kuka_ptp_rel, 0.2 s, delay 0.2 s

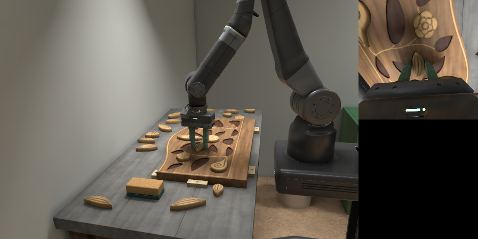R joints -16 32 110 0 38 -65, 433 39 844, 0 0 -100, 99 -16 0, 37. Torso joints 412. Base. Camera 213 954 1259, 29 -90 -32, -96 -28 -7

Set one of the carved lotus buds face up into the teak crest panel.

PTP_REL {A1 -4.49, A2 -1.83, A3 0.95, A4 -0.02, A5 0.87, A6 3.36}
GRIP(43.7)
